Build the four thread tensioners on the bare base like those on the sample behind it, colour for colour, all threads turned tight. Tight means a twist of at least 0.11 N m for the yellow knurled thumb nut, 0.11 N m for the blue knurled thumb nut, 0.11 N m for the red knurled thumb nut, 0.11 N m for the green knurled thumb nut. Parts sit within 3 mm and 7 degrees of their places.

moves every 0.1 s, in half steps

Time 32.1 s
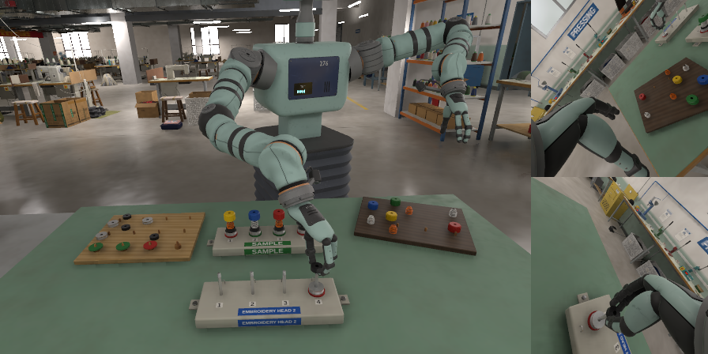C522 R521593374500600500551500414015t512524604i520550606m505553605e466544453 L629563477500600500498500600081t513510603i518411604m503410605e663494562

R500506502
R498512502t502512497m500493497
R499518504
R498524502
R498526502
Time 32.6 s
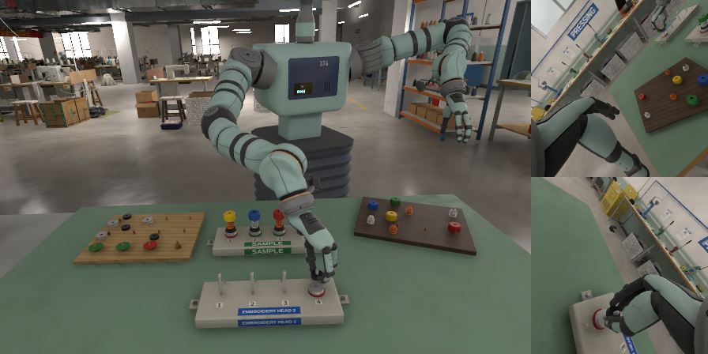C522 R521597374500600500551500414015t512523604i520550606m505553605e468546454 L629563477500600500499500600081t513510603i518411604m503410605e663494562

R498522502
R498518502
hold
hold
hold
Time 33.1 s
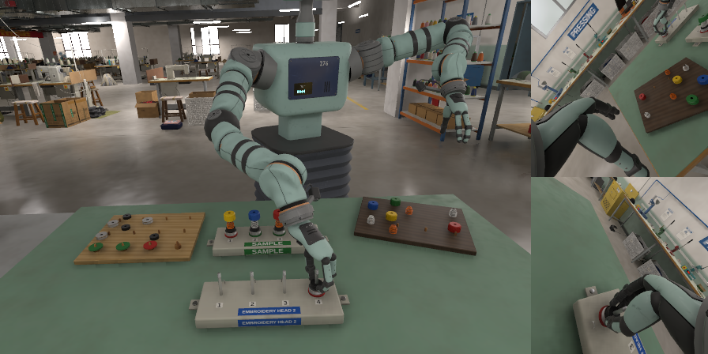C522 R521602374500600500551500414015t512523604i520550606m505553605e469547455 L629563477500600500499500600081t513510603i518411604m503410605e663494562

Rt501510498i499495498m500496498
R500496502t500503499i500498499m500498499
R500492502t500499500i500501500m500501500
R498488502t500499500i500501500m500501500
R498480502t500499500i500502500m500502500
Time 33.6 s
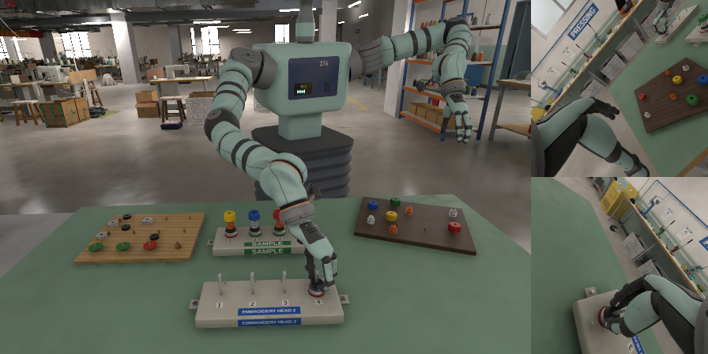C522 R521602373500600500551500414019t512521604i520551606m505554605e469547454 L629563477500600500499500600081t513510603i518411604m503410605e663494562

R499474504t500498500i500503500m500503500
R499470504t501495500i500507500m500506500
R496464503t501490500i500514500m500511500
R481446509t501486500i500517500m500515500
R462434517t500490500
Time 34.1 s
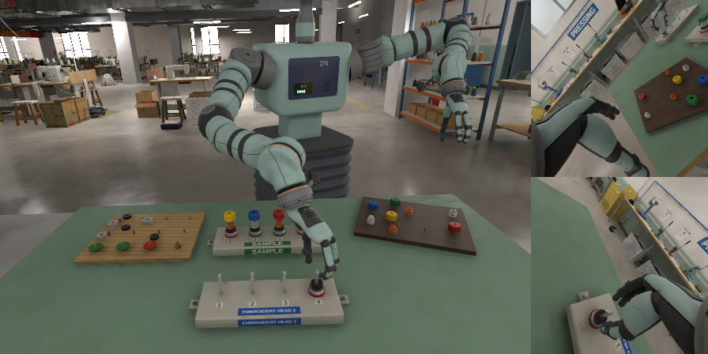C522 R519592374500600500551500414041t513512605i520565606m505565605e464544454 L629563477500600500499500600081t513510603i518411604m503410605e663494562

R433452527t500495500
R412478536
R402492539
R400498539
R400498539
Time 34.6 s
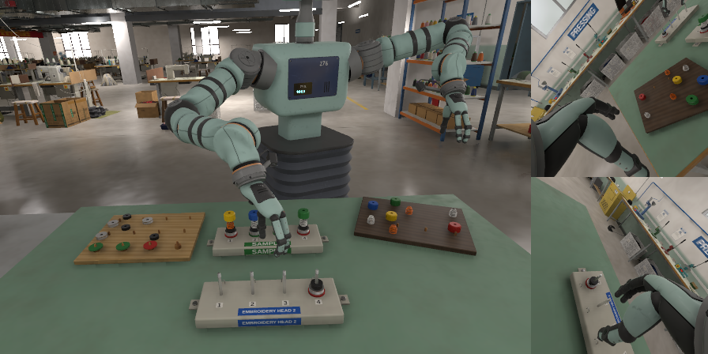C522 R497586383500600500551500414052t513507605i520571606m505572605e441541462 L629563477500600500499500600081t513510603i518411604m503410605e663494562

R402498539
R404498539
R403498541e434466549
R403496541
R404496539
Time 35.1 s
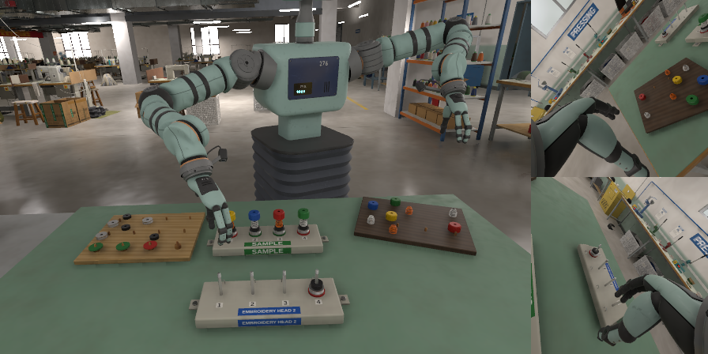C522 R473586392500600500551500414052t513507605i520571606m505572605e421533476 L629563477500600500499500600081t513510603i518411604m503410605e663494562

R404498539
R404498539
R404496539
R406498539
R406502539
